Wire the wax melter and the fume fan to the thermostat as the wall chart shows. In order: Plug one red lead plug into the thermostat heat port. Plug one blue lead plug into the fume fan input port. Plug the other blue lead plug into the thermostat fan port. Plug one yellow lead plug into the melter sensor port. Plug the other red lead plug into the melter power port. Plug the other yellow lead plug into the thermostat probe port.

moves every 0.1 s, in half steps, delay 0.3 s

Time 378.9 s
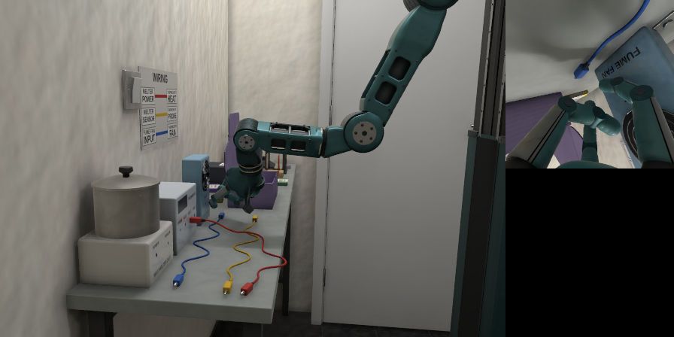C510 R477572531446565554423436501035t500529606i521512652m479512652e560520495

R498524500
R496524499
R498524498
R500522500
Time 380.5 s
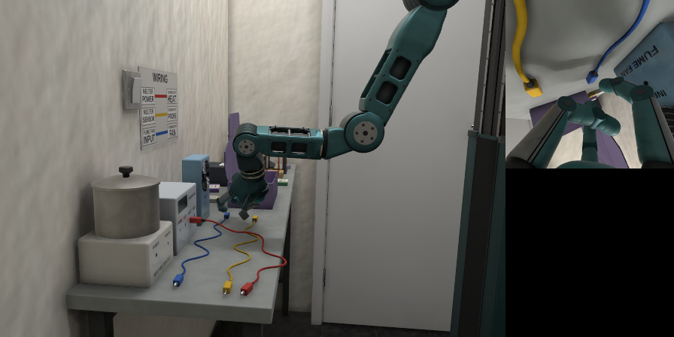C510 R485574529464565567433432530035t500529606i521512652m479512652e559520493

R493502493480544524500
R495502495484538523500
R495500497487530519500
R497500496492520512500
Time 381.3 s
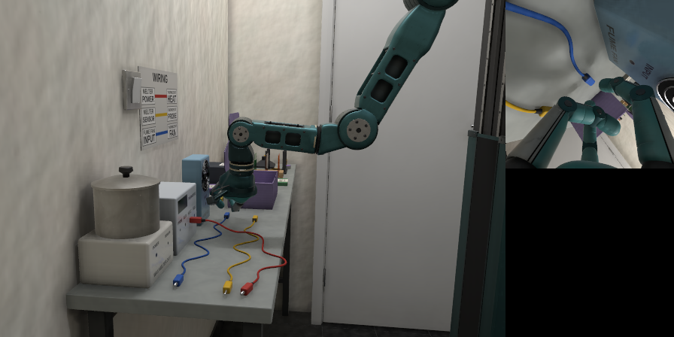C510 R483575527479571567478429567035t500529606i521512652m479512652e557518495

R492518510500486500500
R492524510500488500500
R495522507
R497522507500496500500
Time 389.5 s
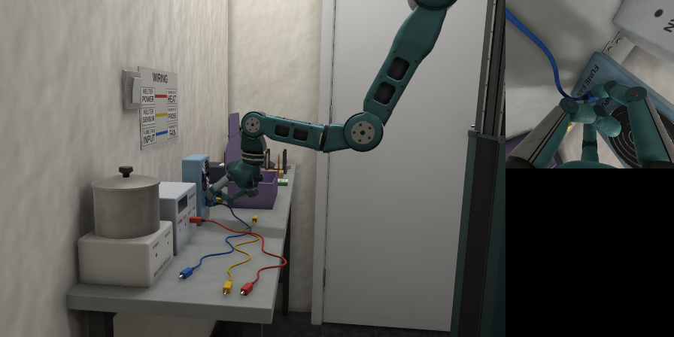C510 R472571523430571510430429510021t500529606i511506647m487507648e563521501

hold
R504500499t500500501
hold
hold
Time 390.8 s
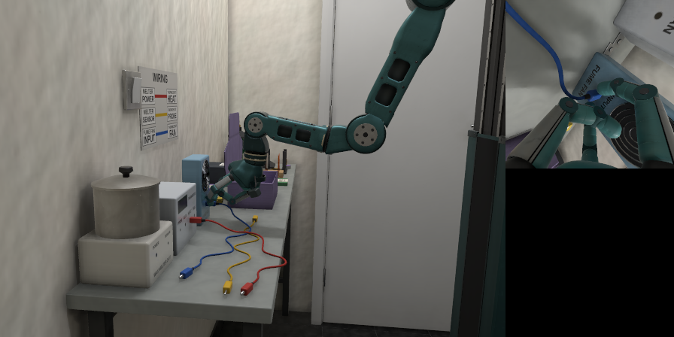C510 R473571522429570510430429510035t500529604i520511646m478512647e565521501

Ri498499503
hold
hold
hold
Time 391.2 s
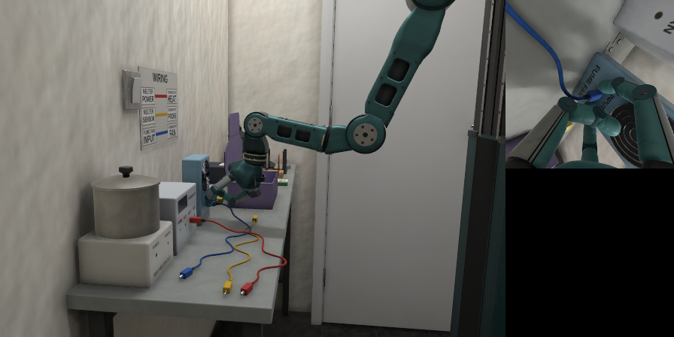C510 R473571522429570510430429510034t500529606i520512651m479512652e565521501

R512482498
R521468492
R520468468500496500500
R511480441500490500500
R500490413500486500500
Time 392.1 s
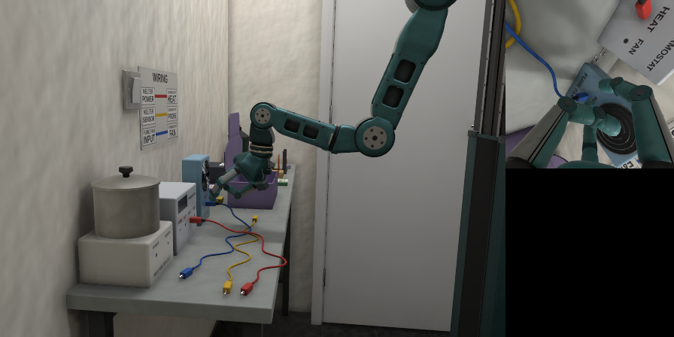C510 R476565511429570506430429506035t500529606i520512652m479512652e569523497

R491508386498470500500
R489516386498460500500
R487522386498450500500
R487526386500444500500
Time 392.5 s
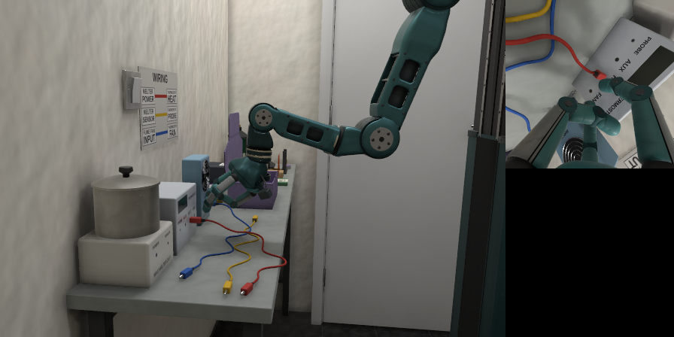C510 R474565483429570494430429493035t500529606i520512652m479512652e567523490

R490526390500444500500
R491524396500446498500
R491522406500452498500
R491516428500462500500
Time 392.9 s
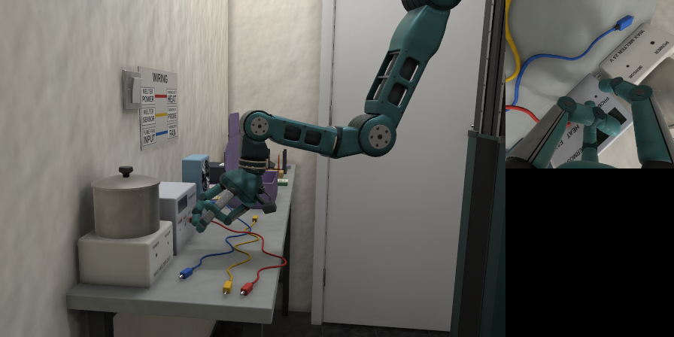C510 R471570459436570470437429469035t500529606i520512652m479512652e561520484

R495512452500474500500
R498506476
R501502492498496500500
hold
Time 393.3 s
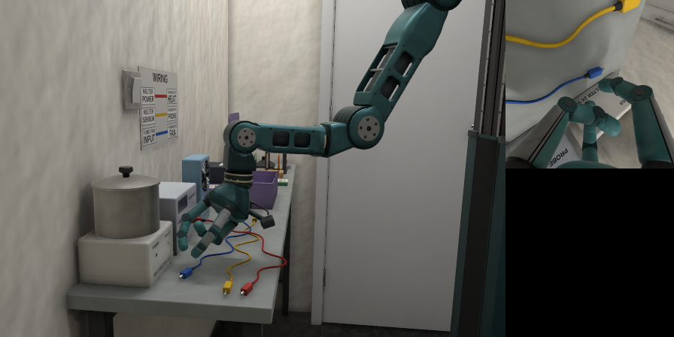C510 R470575441448571451449429451035t500529606i520512652m479512652e553515479

R500498502500500500500
hold
hold
R498510500
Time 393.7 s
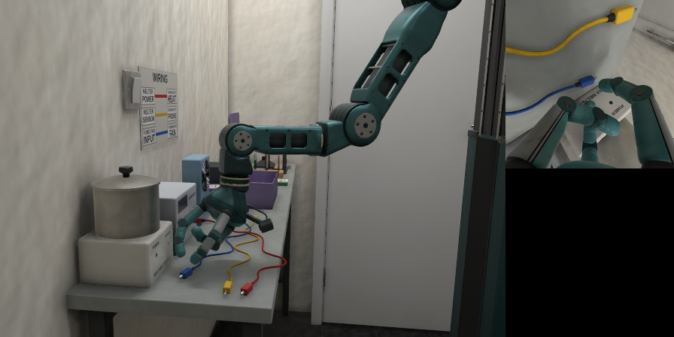C510 R470575438450570449451429450035t500529606i520512652m479512652e552515479

R498520498
R497524496
R497522496
R497522496
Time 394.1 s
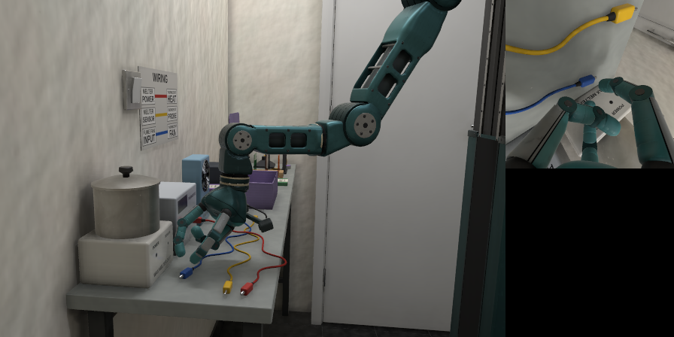C510 R469576439450570449451429450035t500529606i520512652m479512652e551514479

R497520496
R500512498
hold
hold
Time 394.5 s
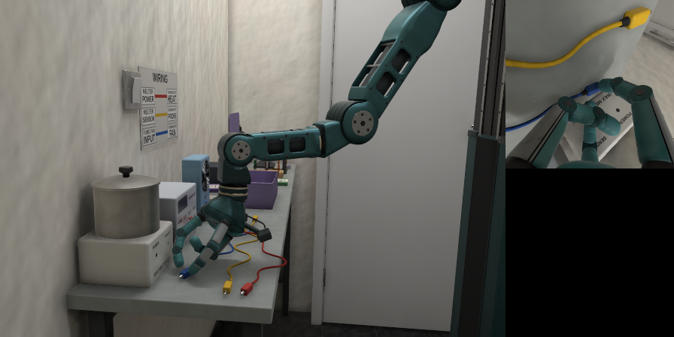C510 R469580438450570449451429450034t500529606i520512652m479512652e550513478

hold
Ri492495500m509495500
Ri484491491m515491493
Ri484491491m516491491
Ri484491490m516491490
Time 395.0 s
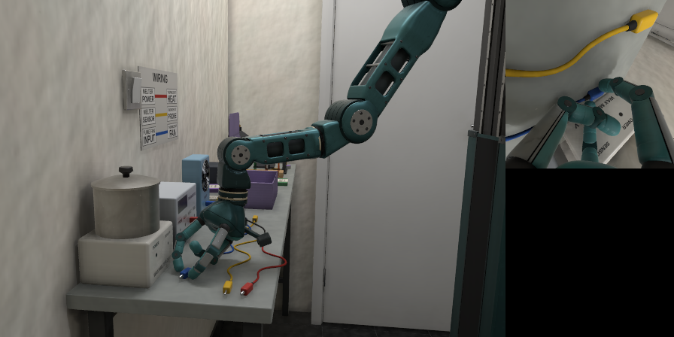C510 R469582438450570449451429450034t500529606i520512653m479512652e550513478

Ri485491490m515491490
Rm515491490
hold
Rt500500498
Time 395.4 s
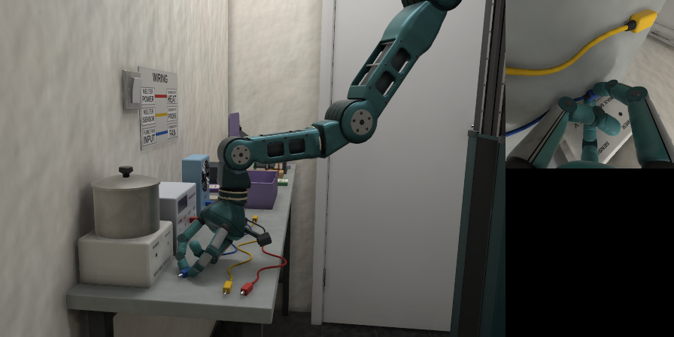C510 R469582438450570449451429450022t500529606i513507649m488507648e550513478

hold
Rt500500498
hold
hold
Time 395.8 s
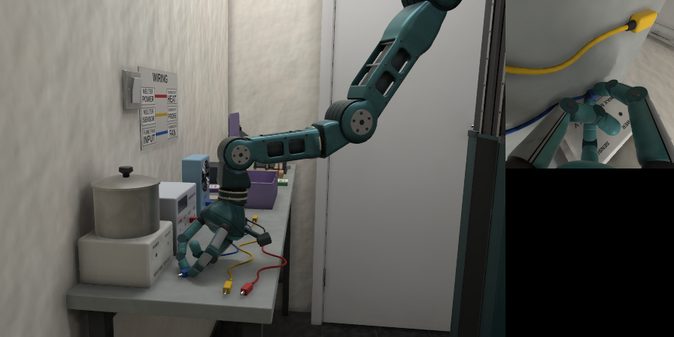C510 R469582438450570449451429450021t500529606i513507649m489506648e550513478

R500484500
R502466502500504500500
R503456507500518500500
R506458513500534500500
R507458515500542500500
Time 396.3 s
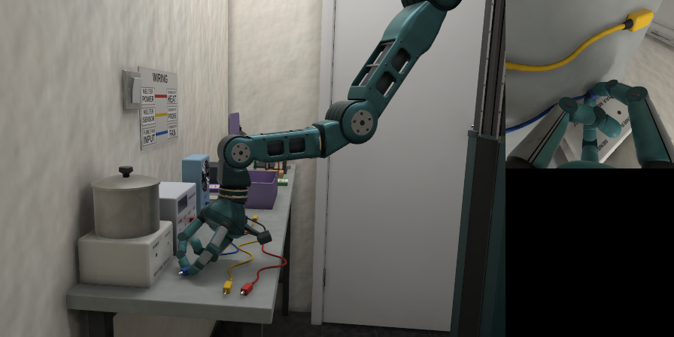C510 R469579438450570450451429450021t500529604i513507649m489506648e551514478

R507462517500542500500
R503472514500534500500
R500482510500524500500
R499490506500514500500
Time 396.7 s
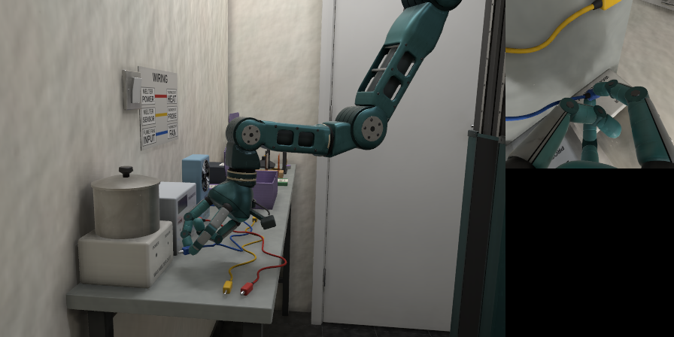C510 R470570441438570465439429465021t500529604i513507649m489506648e557517478

R500496502
hold
hold
hold
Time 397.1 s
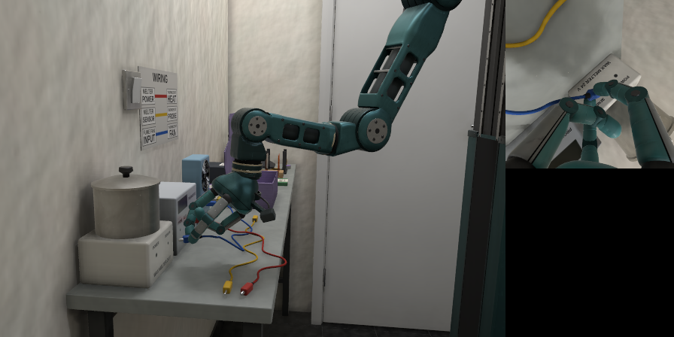C510 R470567443434570473435429472021t500529604i513507649m489506648e558517478

hold
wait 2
R502496520500506500500
R506490542500512500500
R509484568500520500500
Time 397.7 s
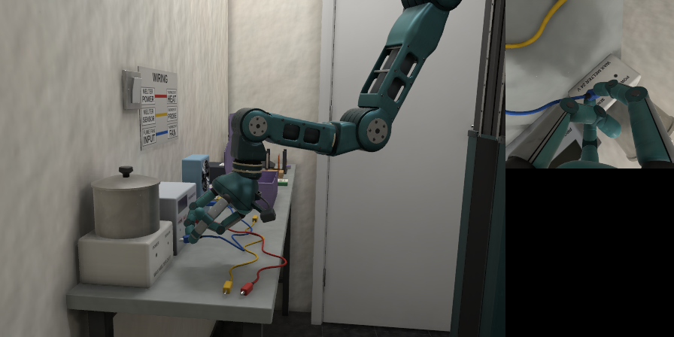C510 R470567443435570473435429472021t500529604i513507649m489506648e558517478

R510478586500526500500
R511480602500530500500
R510484608500532500500
R511494612500534500500
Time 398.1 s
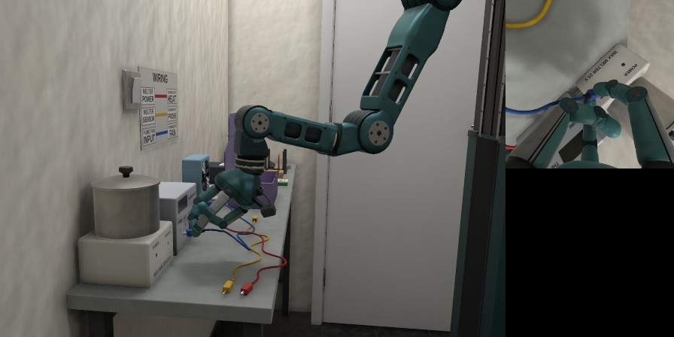C510 R471566451433570478433429478021t500529604i513507649m489506648e560519481

R510504610500534500500
R511510602500530500500
R509512592500528502500
R507510570500522502500
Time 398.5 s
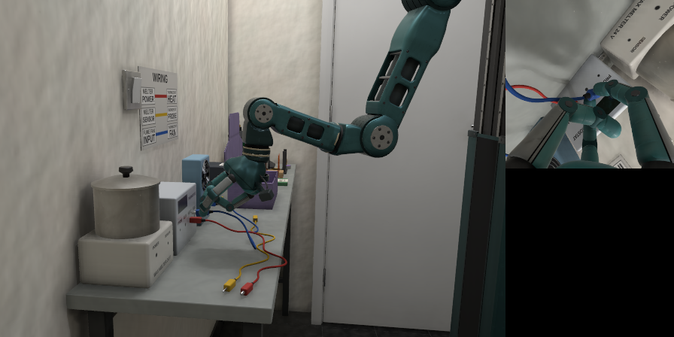C510 R473562476429570495430429496021t500529604i513507649m489506648e566522489

R505508548502516500500
R502502524
hold
hold
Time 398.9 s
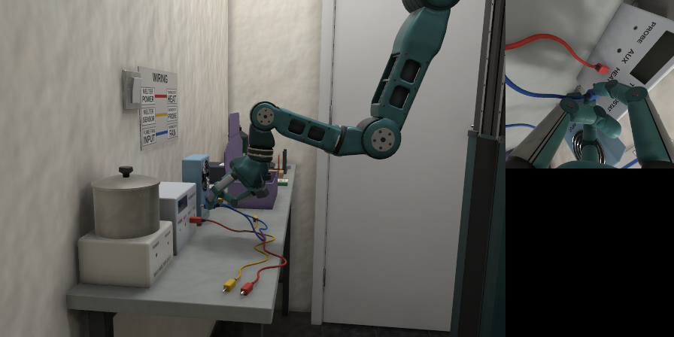C510 R475565494429570507430429508021t500529604i513507649m489506648e569523492

hold
R493512495500500502500
R486526490
R484532489500502502500
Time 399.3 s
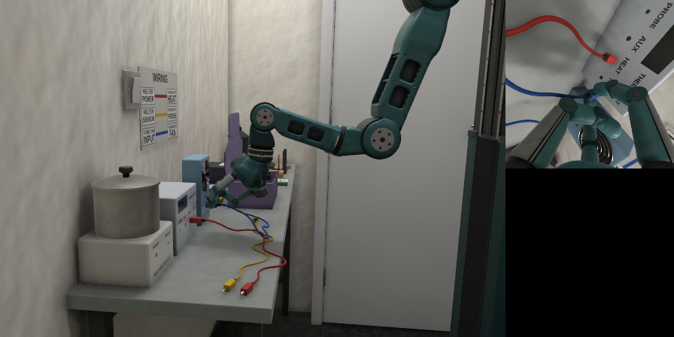C510 R476565496430570510430429509021t500529604i513507649m489506648e569523492

R486528488
R489516494
R489504498
R490498502
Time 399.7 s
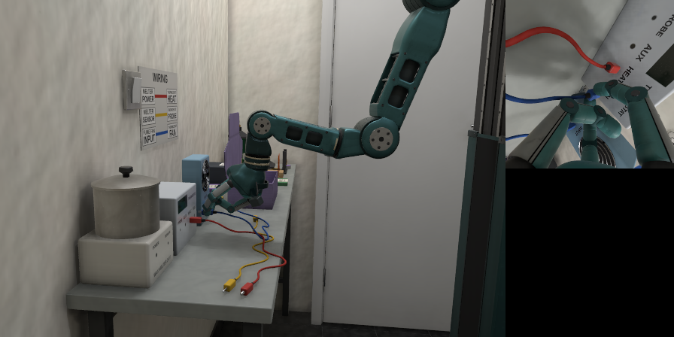C510 R472570494429569510431428510021t500529604i513507649m489506648e567523491

R490500502
R490500502
R486500503
R484500503
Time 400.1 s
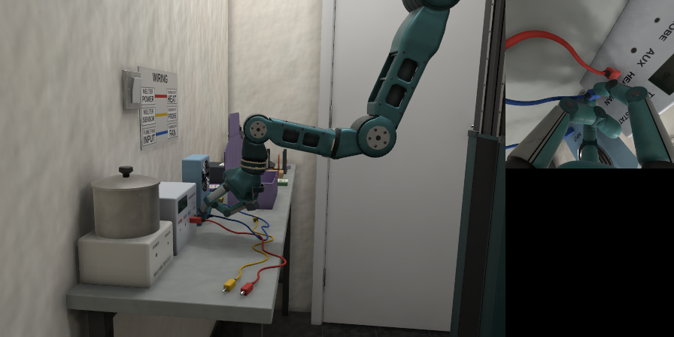C510 R471571494429569510431428510021t500529604i513507649m489506648e565522491

R482500503
hold
hold
hold
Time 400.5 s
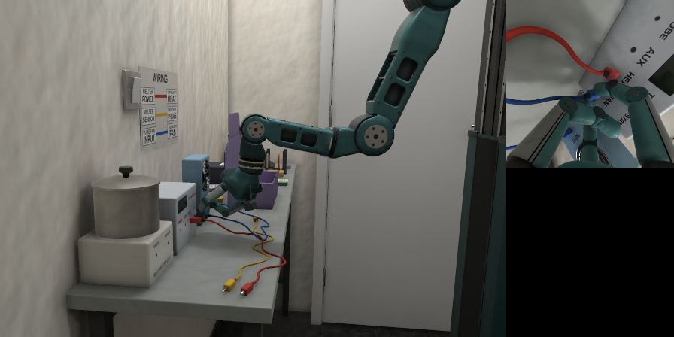C510 R470571494429570510431428510021t500529604i513507649m489506647e564521491

R484500503
R480500502
R478500502
R478498502t500500501
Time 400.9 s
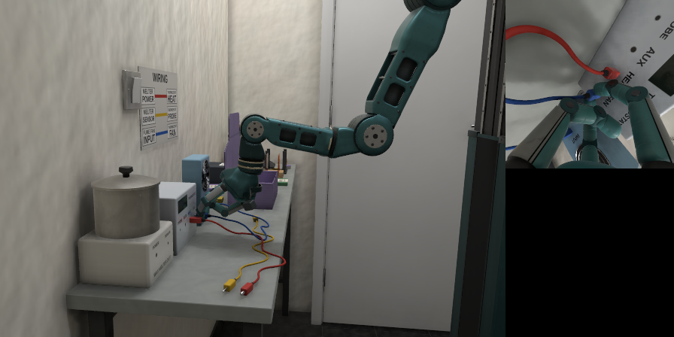C510 R470571494429570510431428510021t500529604i513507649m489506647e564521491

R476500504
R480500504t500500502
R478498504
R476498504
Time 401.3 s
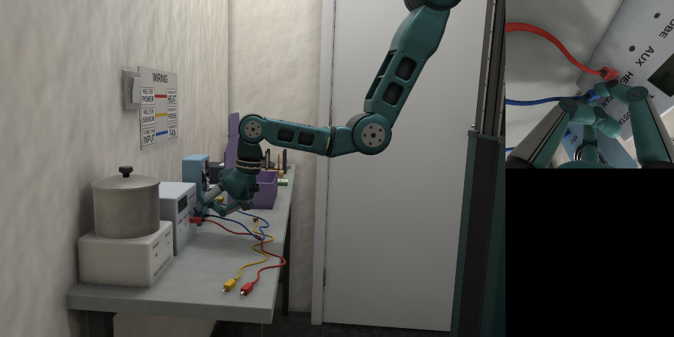C510 R468571494429570510431428510021t500529605i513507649m489506647e562521491

Rt500500498
hold
hold
R478498504
R486498503
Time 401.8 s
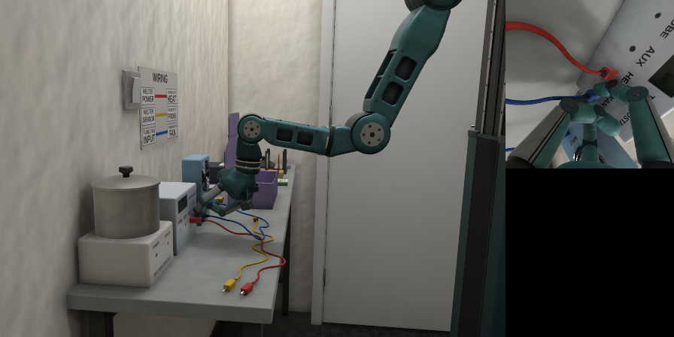C510 R468571494429570510431429509021t500529605i513507648m489506647e562521491

R494498501
R500498500
R504500501500500502500
R504500501
R504500501
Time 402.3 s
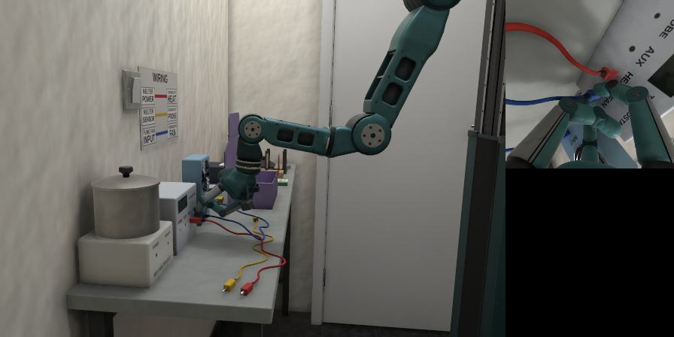C510 R468571494429569510431428510021t500529604i513507649m489506647e563521491

hold
Rt500500499
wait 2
Rt500500501i508504499m492504499
Rt500500502
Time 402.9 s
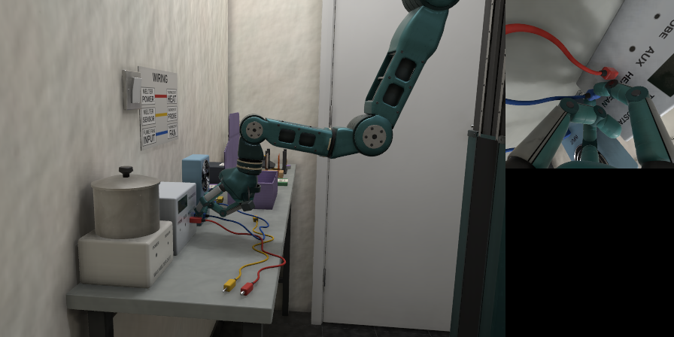C510 R469571494428569510432427509021t500529603i513508649m489506648e564522491

Ri508504498
R502498500t500500502i509505499m491505499
Rt500500502i504502503m494503503
Ri500500503m498501504
Ri496498503m503498503
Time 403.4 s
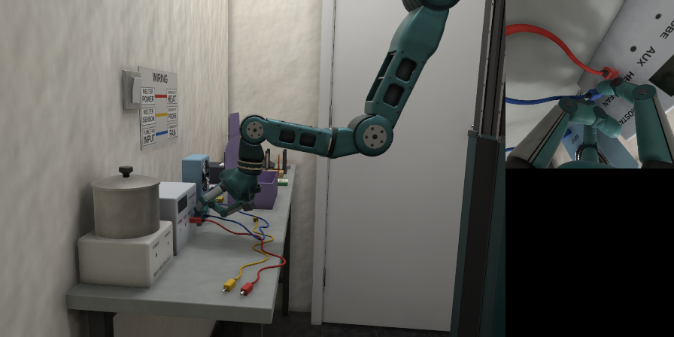C510 R469571494428569510432428509032t500529605i520511647m482510647e564522491

Ri492496502m502499503
Ri496498502
Ri500500502
Rm500500501
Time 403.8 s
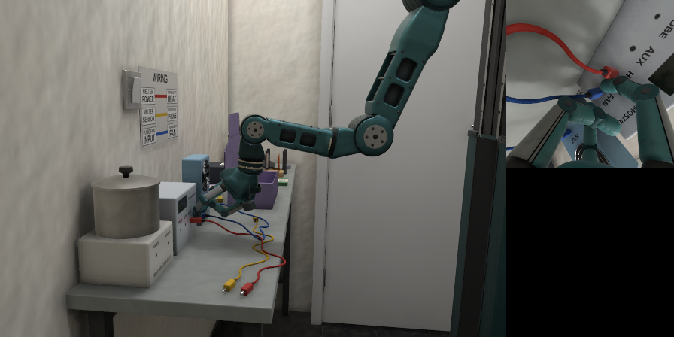C510 R469571494428569510432428509035t500529607i521512650m480512650e564522491

hold
R502496500
R512484498
R521472492500498500500
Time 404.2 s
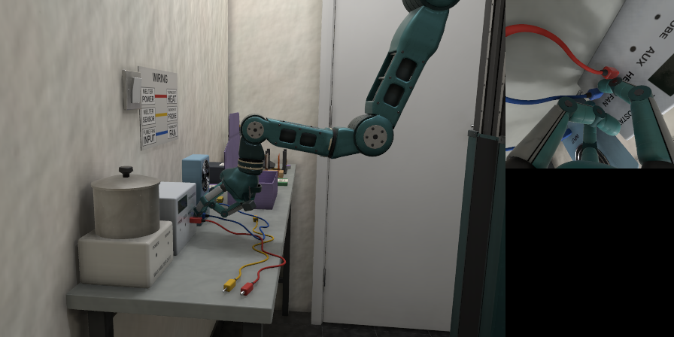C510 R469571494428569510432428509034t500529607i520511653m479512652e564522491

R527472473500488500500
R527482448500474500500
R526496420500460500500
R524506402500452500500
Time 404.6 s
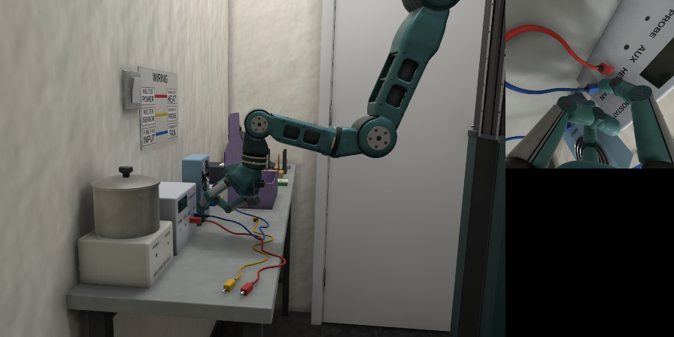C510 R472567493428569509432428509034t500529607i520511653m479512652e566522491

R527510393500446498500
R527510391500444498500
R526510389500444498500
R524510390500446500500
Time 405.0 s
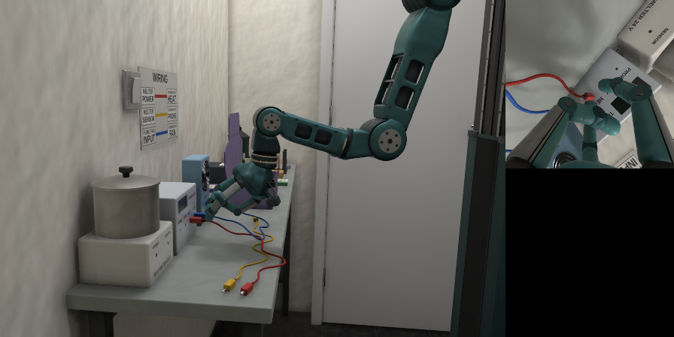C510 R478567472430569485432428485034t500529607i520511653m480512652e571524488

R525512392500446500500
R523514394500446500500
R520520401500450498500
R518524411498456498500
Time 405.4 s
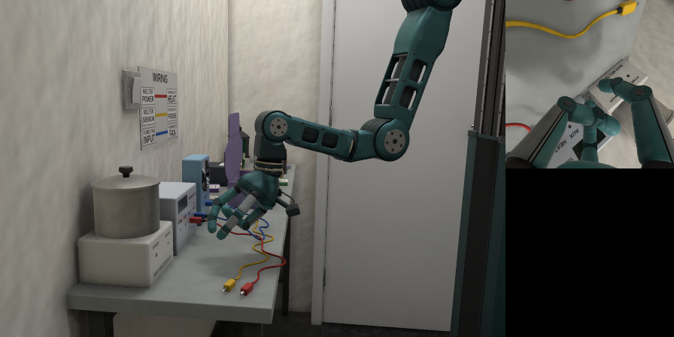C510 R484569448441570459443428459034t500529607i520511653m480512652e570523484

R514520432498466498500
R510514455500478500500
R506508479500488500500
R501502494
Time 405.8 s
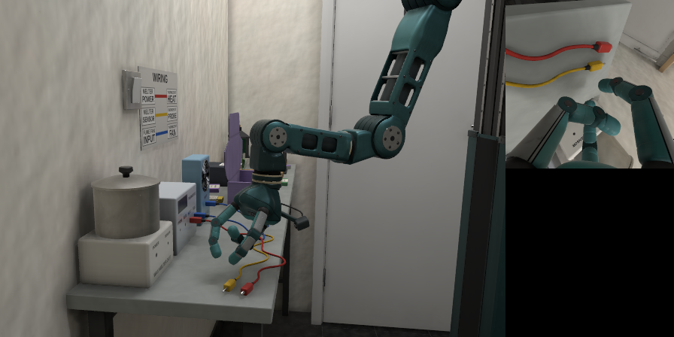C510 R488574429457570443458429444034t500529607i520511653m480512652e565521479

hold
hold
hold
hold
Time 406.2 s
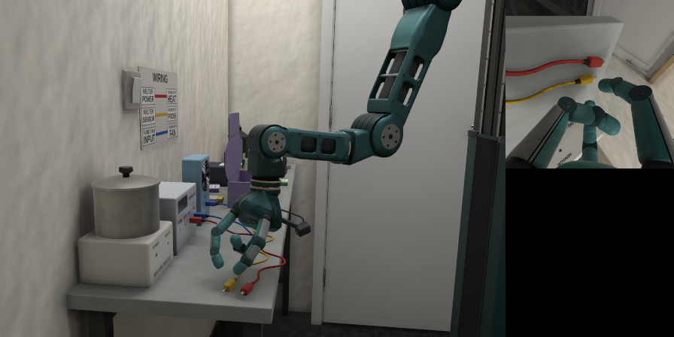C510 R488575426461570440461429442034t500529607i520511653m480512652e564520478

R500510500
R500520500
R500524498
R500522498
R500522498
R500520500
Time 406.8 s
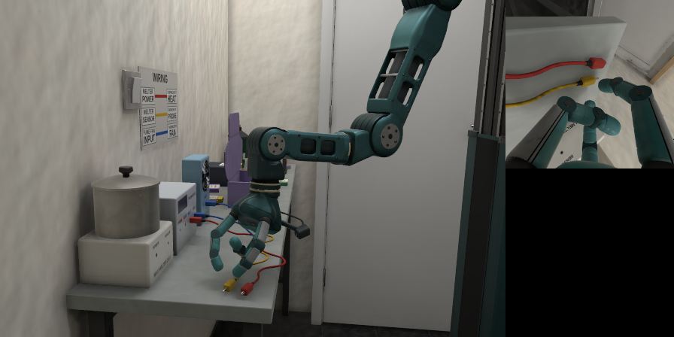C510 R488577426461570440461429442034t500529607i520511653m480512652e564520478

R500512500
hold
hold
hold
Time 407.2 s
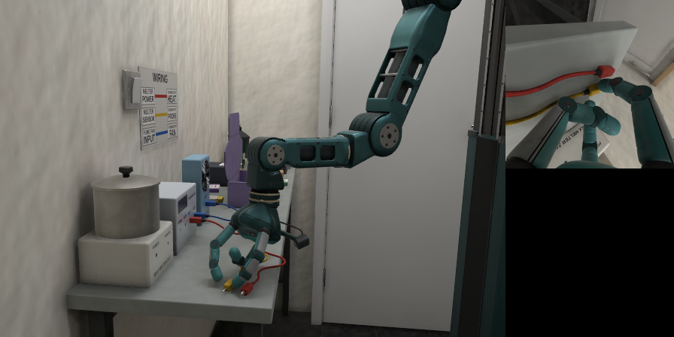C510 R488582426461570440461429442034t500529607i520511653m480512652e563520478

Ri491495500m508495501
Ri484491492m516491492
Ri484491491m516491491
Ri484491491m516491491
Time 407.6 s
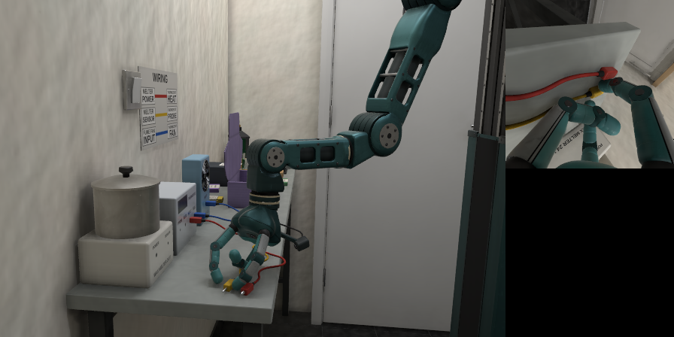C510 R488582426460570440461429442033t500529607i519511653m480511652e563520478

Ri484491490m515491490
Rm515491490
hold
Rt500500498i484491489
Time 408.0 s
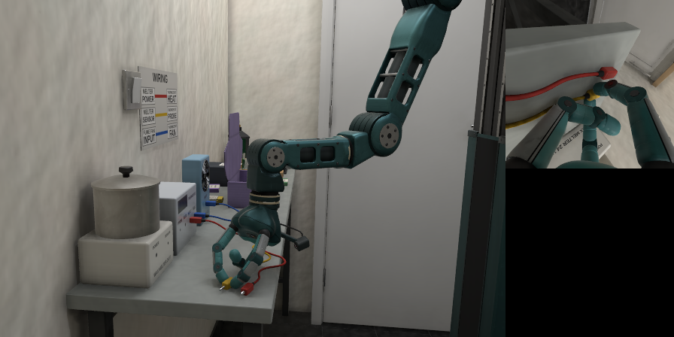C510 R488582426460570440461428442022t500529607i513507650m488507649e563520478

Rt500500497
hold
hold
hold
R492484501
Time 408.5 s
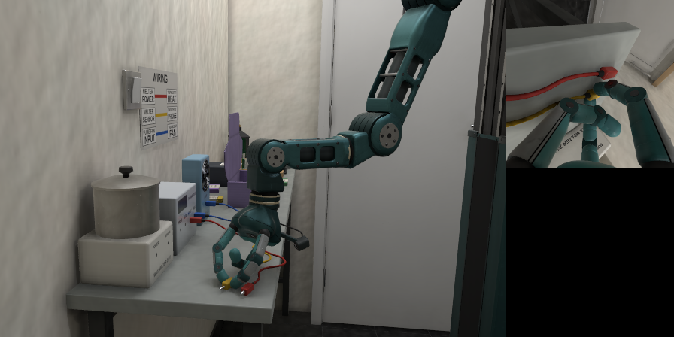C510 R488582426460570440461429442021t500529604i513507650m489506648e563520478

R482468501500504500500
R468456502500518500500
R460456501502534500500
R455456500500542500500
R457462500500544500500
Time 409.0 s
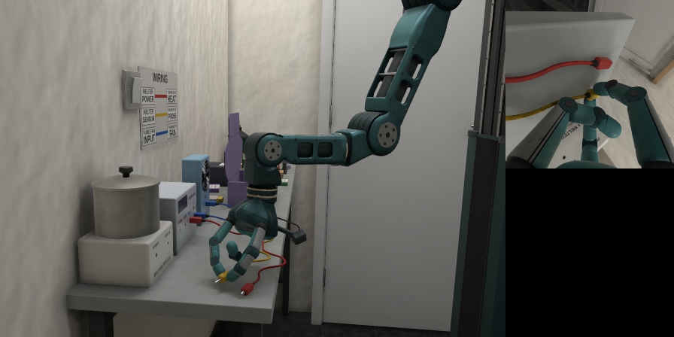C510 R485576426458570443458429444021t500529604i513507650m489506648e562519477

R465470500500536500500
R476480500500526500500
R486490501
R496496501500504500500
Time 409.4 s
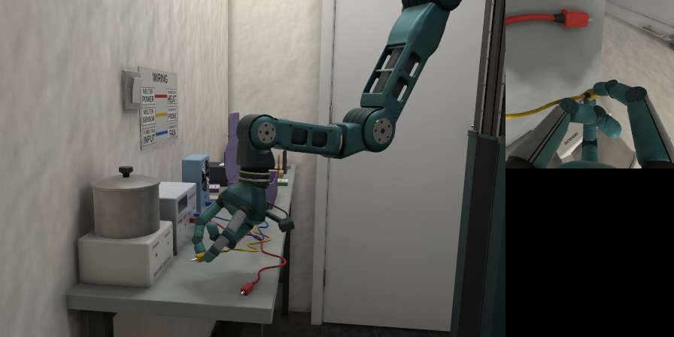C510 R476569427444570456445429457021t500529604i513507650m489506648e559517474

hold
hold
R498500509500510500500
R495498519500522500500
